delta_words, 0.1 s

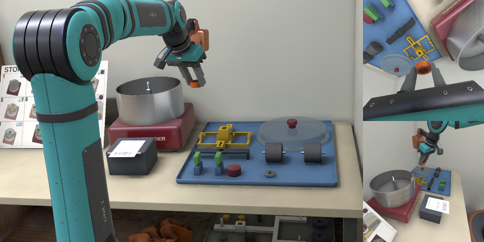R 2 381 1393, 26 90 34, -81 1 59, 35. Camera 1369, -4 34 94, 99 11 0

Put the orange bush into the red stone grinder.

R left 59 up 9 away 53 ccw 5 close 35
